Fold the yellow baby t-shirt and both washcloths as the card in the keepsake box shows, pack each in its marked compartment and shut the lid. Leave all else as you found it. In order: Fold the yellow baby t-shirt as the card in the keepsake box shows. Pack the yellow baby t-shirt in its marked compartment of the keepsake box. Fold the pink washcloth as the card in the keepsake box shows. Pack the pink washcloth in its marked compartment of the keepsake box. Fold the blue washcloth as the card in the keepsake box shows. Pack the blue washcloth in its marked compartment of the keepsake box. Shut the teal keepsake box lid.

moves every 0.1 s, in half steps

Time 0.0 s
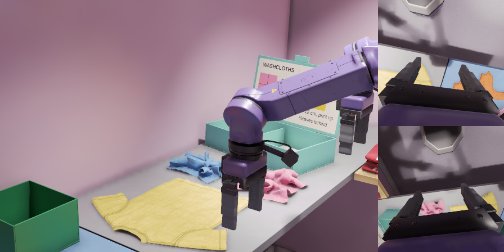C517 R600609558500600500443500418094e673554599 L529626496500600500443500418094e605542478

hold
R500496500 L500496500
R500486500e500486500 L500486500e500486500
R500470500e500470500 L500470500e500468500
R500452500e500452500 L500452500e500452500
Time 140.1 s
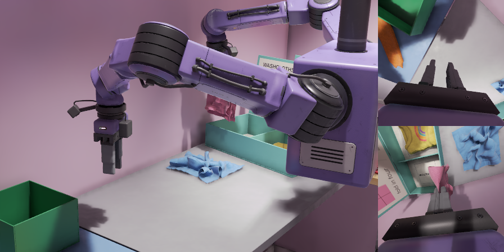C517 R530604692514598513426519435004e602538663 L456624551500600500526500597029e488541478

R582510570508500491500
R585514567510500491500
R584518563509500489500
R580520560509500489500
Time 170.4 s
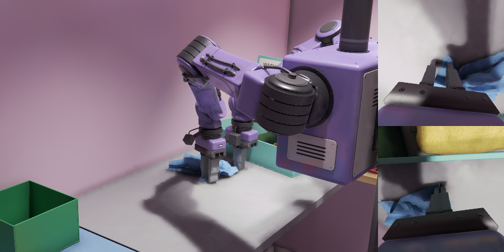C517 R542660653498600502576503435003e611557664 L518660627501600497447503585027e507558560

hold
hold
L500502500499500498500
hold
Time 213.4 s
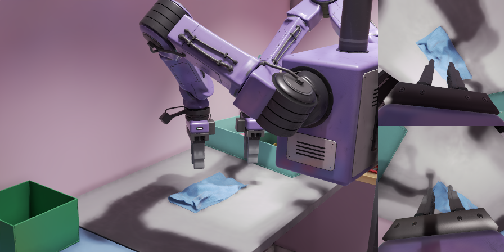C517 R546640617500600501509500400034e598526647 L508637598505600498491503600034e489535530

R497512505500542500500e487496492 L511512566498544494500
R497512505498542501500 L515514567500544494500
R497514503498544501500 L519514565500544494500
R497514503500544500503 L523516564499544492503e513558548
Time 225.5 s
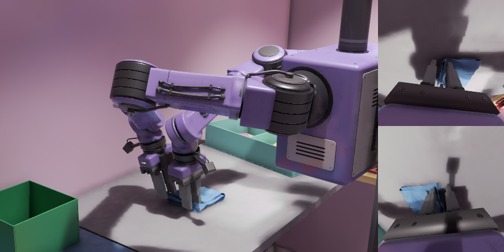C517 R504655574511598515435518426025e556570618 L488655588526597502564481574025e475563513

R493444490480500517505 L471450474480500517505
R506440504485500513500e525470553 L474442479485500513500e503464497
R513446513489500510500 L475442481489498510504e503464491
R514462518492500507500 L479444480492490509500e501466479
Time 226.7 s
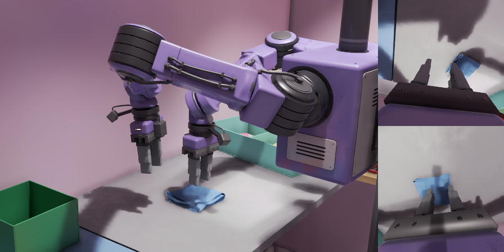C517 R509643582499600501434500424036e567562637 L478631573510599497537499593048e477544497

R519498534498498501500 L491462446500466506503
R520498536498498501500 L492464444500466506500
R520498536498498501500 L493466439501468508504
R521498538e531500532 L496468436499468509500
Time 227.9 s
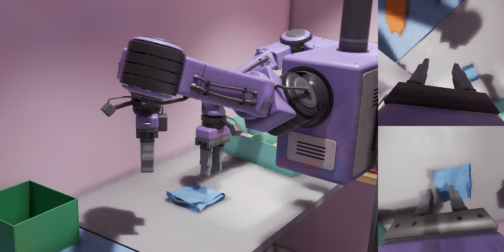C517 R517642598498600498436497423040e580562650 L477619545500600500491500600058e486545464

hold
hold
L500500500500500500503
L500498500500500500503
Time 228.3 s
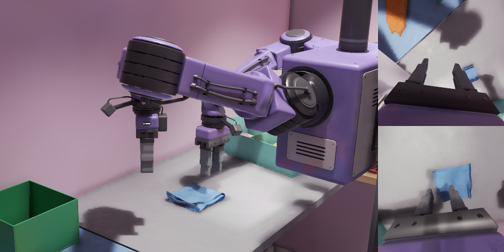C517 R517642598498600498436497423040e580562650 L477619545500600500491500600061e486545464

hold
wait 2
R496508508
R494516514499498503503
R490528522497498503500e512528511
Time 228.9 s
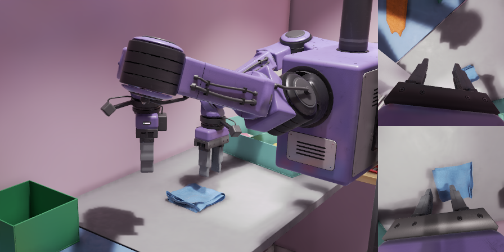C517 R516644599497600498436497423043e580563651 L477618545500600500490500600061e486545464

R487538525495498504500
R488544523495498504500
R491548518497498503500
R494550508
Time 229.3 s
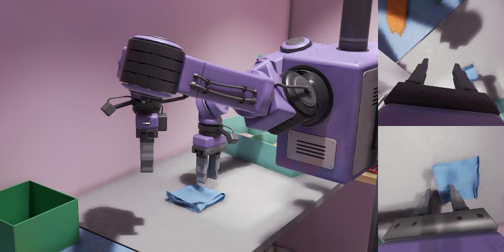C517 R515651603496600495437493422043e582568652 L477618545500600500491500600061e486545464

R497550503e499534498
R498544501
R501534502
R501520502
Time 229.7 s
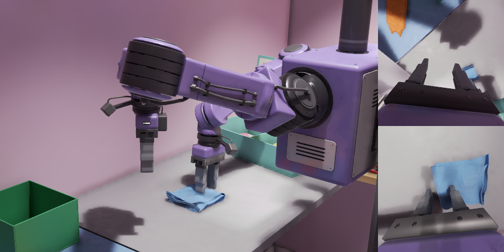C517 R514657603496600495438493422043e581573651 L477618545500600500491500600061e486545464

hold
hold
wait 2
R500502500
R500504500
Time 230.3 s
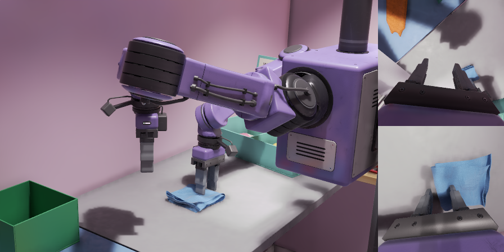C517 R514659603495600495438493422043e581574651 L477618545500600500490500600061e486545464

R499508498
R499508498
R500508500
R500508500
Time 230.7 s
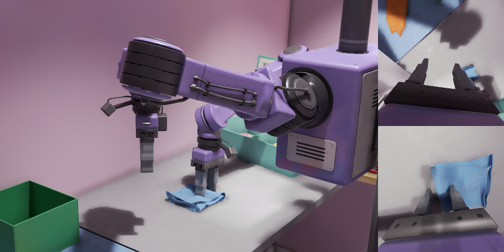C517 R514660603495600495438493422043e581575651 L477618545500600500491500600061e486545464

R500508500
R499508498500500500494
hold
R496506495498500501493 L500502500
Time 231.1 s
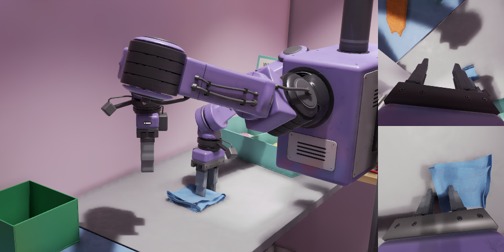C517 R514660603495600495438493422030e580575651 L477618545500600500491500600061e486545464

R496506493
R496506493498500501493
R494506494
R496506493498500501494
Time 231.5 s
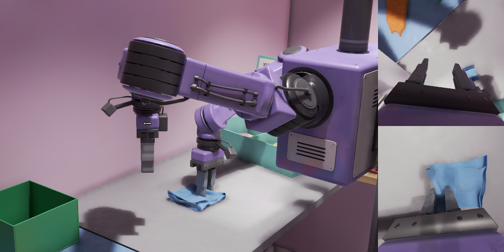C517 R513660602495600494438492422023e580575650 L477619545500600500491500600061e486545464

R494506494
R496506493498500501492
R496506493497500503500
R495506491497500503494 L498500501
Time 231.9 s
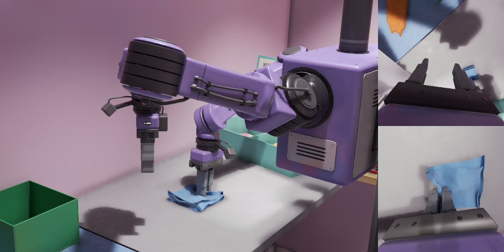C517 R512660601493600493438490422010e580575650 L477618545500600500491500600061e486545464

R495506491498500501494
R494506494500500500495
R496506495500500500495
R497504497500500500495
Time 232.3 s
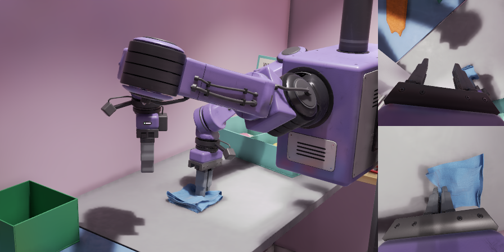C517 R512660600493599492438490422010e579575650 L477618545500600500490500600061e486545464

R499506498
hold
hold
R497492497501500497500
R496482495504500494500
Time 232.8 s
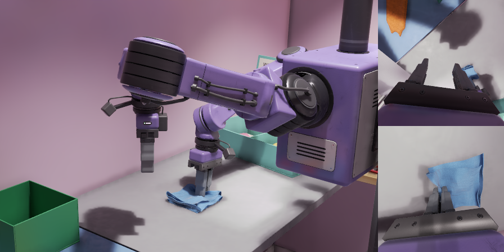C517 R511660600493600493438490422009e579575649 L477618545500600500490500600061e486545464

R493466490508500491500
R492452488510500491500
R490442489510500491500e475462481
R490438489508500493500e479462481
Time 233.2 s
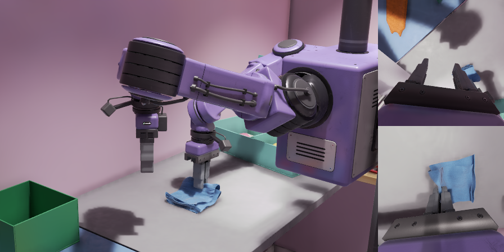C517 R510653598498600497438496422009e575569646 L477619545500600500490500600061e486545464

R490438489506500494500e487466487
R490436489503502497500e490462489
R490436489e496464493
R493436490e498464494
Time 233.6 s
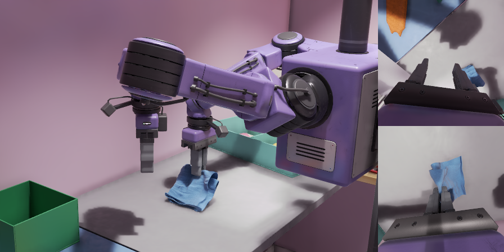C517 R508641596500600500437500422009e573564644 L477619545500600500491500600061e486546464

R493438492500502500500e501470497
R494440496
R497444503500502500500
R500446515500504500500
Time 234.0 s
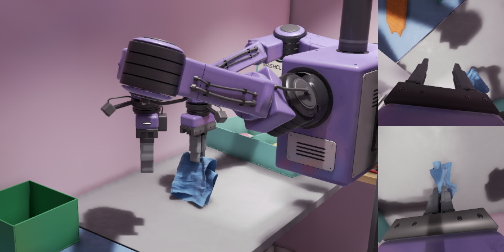C517 R508632596500600500436500423009e573558644 L477619545500600500491500600061e486545464

R504450526
R507452535500504500500
R508454546e530482522
R510456551500504500500
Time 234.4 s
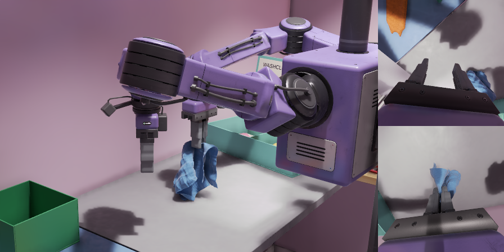C517 R508624600500600500435500424009e577553646 L477619545500600500491500600061e486545464

R510464549
R508474539
R505484523
hold
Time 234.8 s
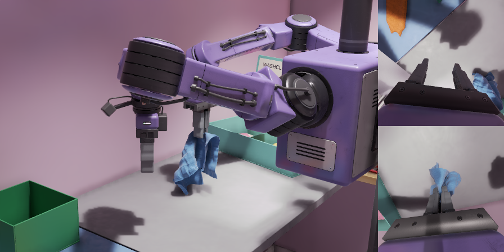C517 R510619608500600499434500425009e582551649 L477618545500600500490500600061e486545464

R501498504
hold
hold
hold
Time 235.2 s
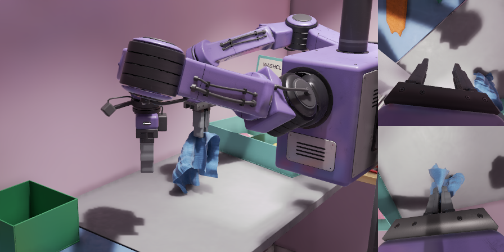C517 R510619608500600500434500425009e582551650 L477619545500600500490500600061e486545464

hold
hold
hold
hold
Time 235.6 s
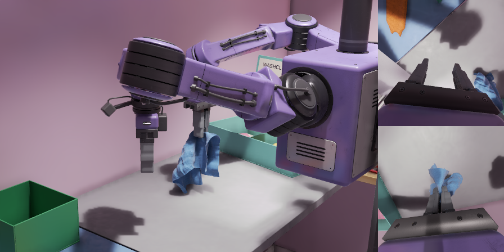C517 R510619608500600500434500425009e582551650 L477619545500600500491500600061e486545464

hold
hold
hold
hold
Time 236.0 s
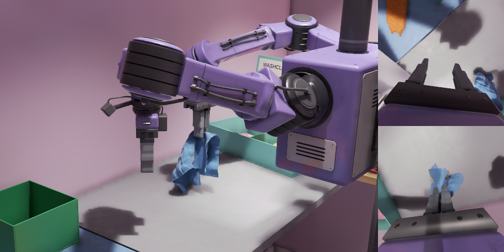C517 R510619608500600500434500425009e582551650 L477619545500600500491500600061e486545464

hold
hold
hold
hold
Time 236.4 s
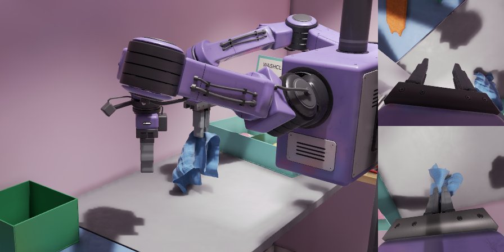C517 R510619608500600500434500425009e582551650 L477619545500600500491500600061e486545464

hold
hold
R503492501500504500500 L503500503501496496497
R504486501500508500500 L506500506503492489500
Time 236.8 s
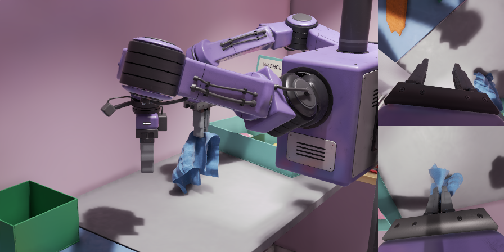C517 R510619608500600500433500426009e582551650 L477619545501600500489500599058e486545464

R508476504500514500500 L512500511505486484500
R508470504500518500500 L515498514508482479495
R510464505499522498500e511478501 L516498516509478476500
R510464505499522498500e513478500 L516498518510478474500
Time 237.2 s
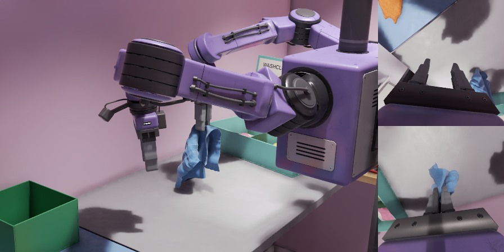C517 R511614609500600500426500433009e583547650 L480618548513599505479498598053e486546464

R510464505499522498500e513478500 L517498520510478474500
R509466503500522500500e512476498 L517498520510478474495
R509466503500522500500e512474498 L517498520510476474500
R509468503500522500500e512476498 L517498520510476474500
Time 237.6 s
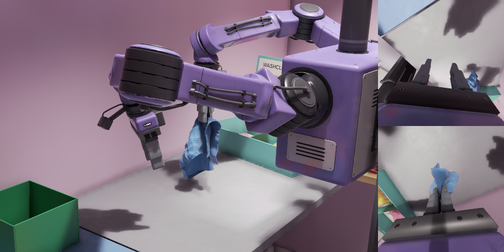C517 R513609609500600499419500442009e586544650 L482618551525596512468496595048e485548463

R509468503500522500500e514476498 L517498520508476474500
R509468503500522500500e513474496 L517496520508478474495
R509470503500522500500e513476496 L518496522508478474500
R509470503500522500500e511478496 L518496522510478474500
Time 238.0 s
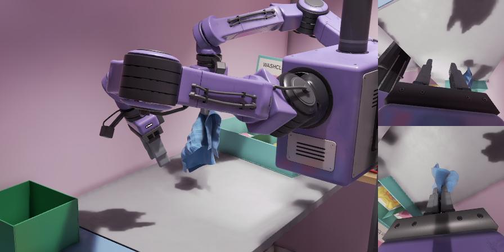C517 R514603610500600499411500454009e588539649 L485618555538590523454497589043e485550463

R509472501502522499500 L518498522510478474500
R508472499502522499500 L516496522510478474497
R508474499500526500500 L516496522513480475500
R508474499500530500500 L516496522515482476500
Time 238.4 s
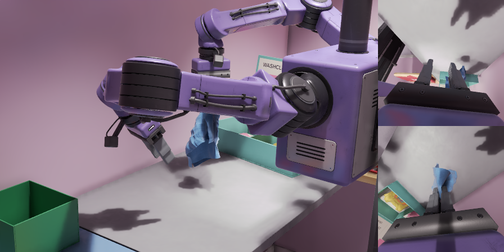C517 R515599610500600500406500465009e590535648 L487617558546583532444499583040e485552462

R509476501500532500500 L516494524518486477500
R509476501500534500500e510478493 L518494524520486479500
R508476499500534500500e510480493 L516494524520488479500
R508478499500536500500e510480493 L516496524520488479497
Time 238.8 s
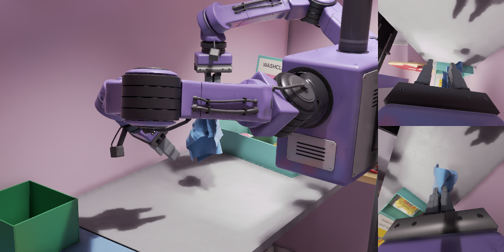C517 R517594610500600500401500486009e592531647 L490616562554571546437498577040e486556460

R508478499500536500500e511478490 L517496526520488479497
R506478500500536500500e511476490 L517496526520488479500
R508478499500536500500 L517494526521486481500
R508478499500536500500e513466481 L516494524521486481500
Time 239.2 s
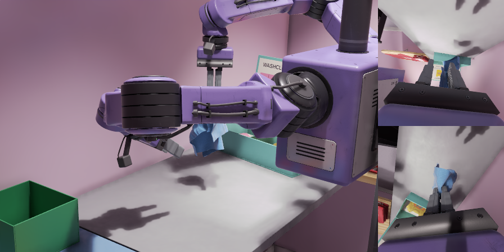C517 R518591610500600500400500507009e594528645 L493616567558558558431497572037e486559459

R508480499500536500500e514458472 L516496524520486479500
R508480498500534500500e516452465 L516496524522488478500
R506480498500534500500e515452462 L515496527522488478500
R506482500500536500500e516452459 L515494527520488479500
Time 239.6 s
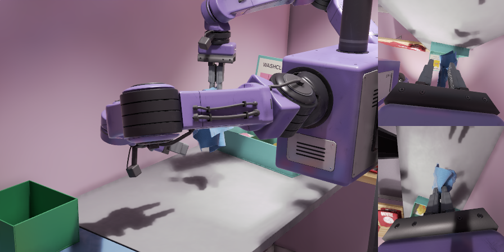C517 R519588610500600500404500527009e596520640 L496615571559543568425497567037e486562458

R506482500500536500500e515454455 L515494527520488479500
R508484498500536500500e514454453 L517494526521488481500
R508484498500536500500e514456451 L517496526521486481500
R508484498500534500500e514460451 L514494525521486481500
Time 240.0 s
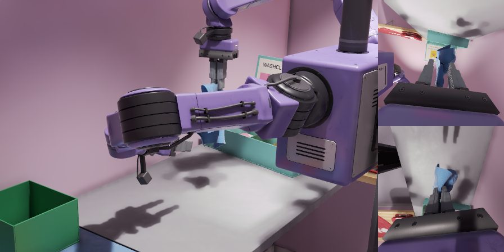C517 R521585609500600500411500546009e599513633 L498614576558527577421498561037e485565459

R506488498500528500500e511468456 L513496521517488482500
R504490499500522500500e507476464 L509496516512492486500
L505498509508496491500
hold
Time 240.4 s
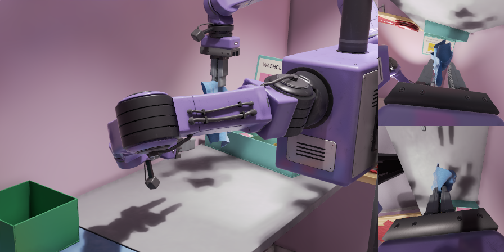C517 R521584609500600500418500557009e601508627 L500613578556517581418500557037e484567460

R500500500500502500500
hold
hold
hold
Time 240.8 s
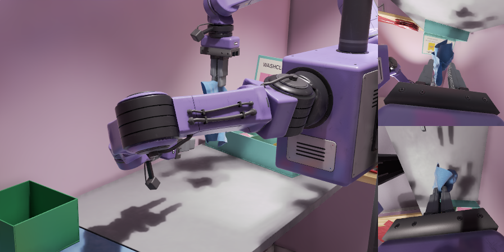C517 R521584609500600500418500557009e601508626 L500614578556517581418500557037e484567460

hold
hold
hold
hold
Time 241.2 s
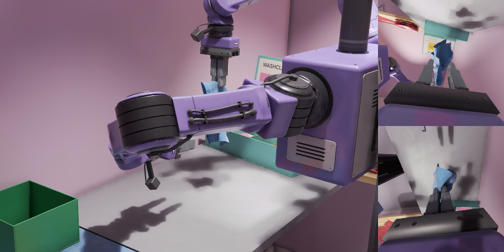C517 R521584609500600500418500557009e601508626 L500614578556517581418500557037e484567460

hold
hold
hold
L502492512502506499500
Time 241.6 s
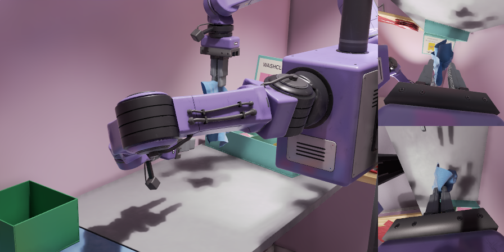C517 R521584609500600500418500557009e601508626 L500614578556517581418500557037e484567460

L503484522503514497497
L508476537505524496500
L510472545504530494500
L518472549506534494500
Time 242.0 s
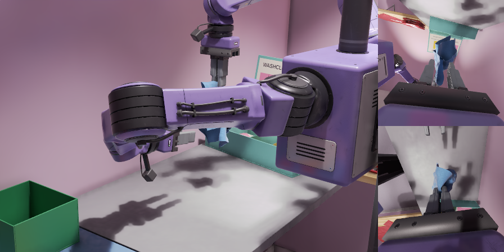C517 R521584609500600500418500557009e601508626 L500610583565514574425500566034e480565469

L524476549506534494500
L531482545507528496500
L537490543505522496500
L542496539
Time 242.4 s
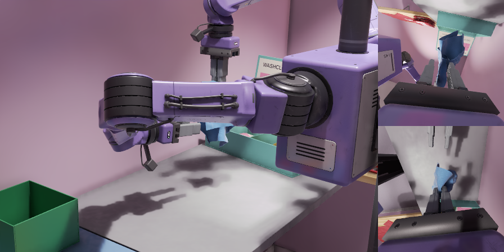C517 R521584609500600500418500557009e601508626 L506607592578509561438500579034e475564483

L545502536
L543504528
L536504520
L523504512
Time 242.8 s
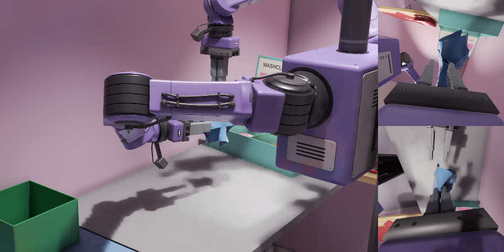C517 R521584609500600500418500557009e601508626 L512608596579509561439500579034e474564488

hold
hold
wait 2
L503500503
L506500506
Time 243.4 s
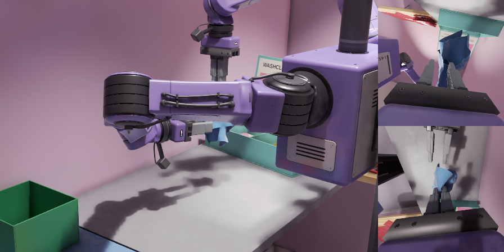C517 R521584609500600500418500557009e601508626 L513608597579509561439500579034e474564489

L514500510
L517498513
L520498517
L520498517
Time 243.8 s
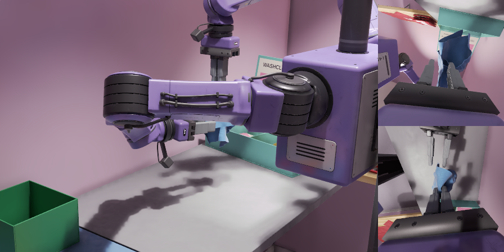C517 R521584609500600500418500557009e601508626 L515608599579509561439500579034e474565491

L518500515
L514500510
hold
hold
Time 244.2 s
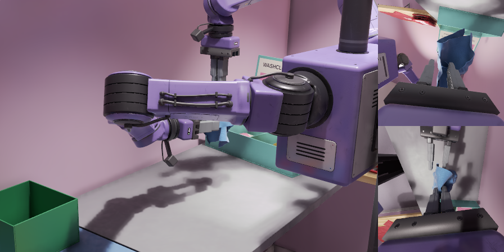C517 R521584609500600500418500557009e601508626 L518608601579509561439500579034e473565493

hold
hold
hold
hold
hold
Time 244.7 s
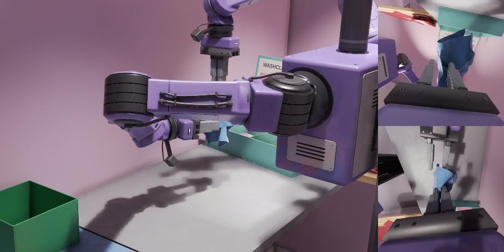C517 R521584609500600500418500557009e601508626 L518608601579509561439500579034e473565493

L500500500499502498481
hold
hold
hold
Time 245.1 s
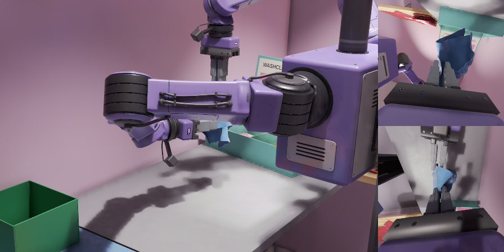C517 R521584609500600500418500557009e601508626 L518608601580508560440500580015e473565493

hold
L500498500501500502485
hold
hold
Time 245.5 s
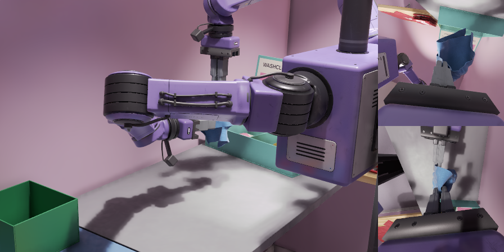C517 R521584609500600500418500557009e601508626 L518608601580509560440500580002e473565493

hold
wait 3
L497496499495498504500
L494492496490496509500
L490486489486494515500
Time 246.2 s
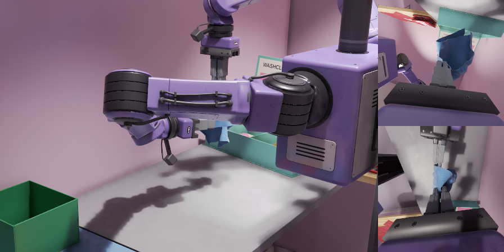C517 R521584609500600500418500557009e601508626 L517607601579511561439500579002e473563493

L487484485481492521500
L484480482480492523500
L482480483479492526500
L482478483479492526500
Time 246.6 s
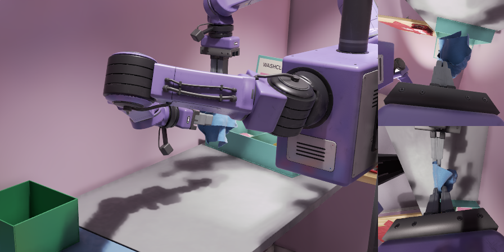C517 R521584609500600500418500557009e601508626 L515604598574527562435501576002e475554488

L482478483479492526500
L482478483479492526500
L481480481477492526500
L481480481476492524500
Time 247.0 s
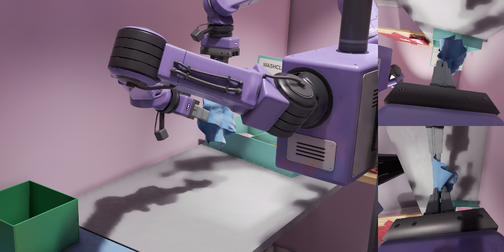C517 R521584609500600500418500557009e601508626 L512601595565545561432501573002e479543485

L481478481478492524500
L484482484481494521500
L488486489487496517500
L492492494
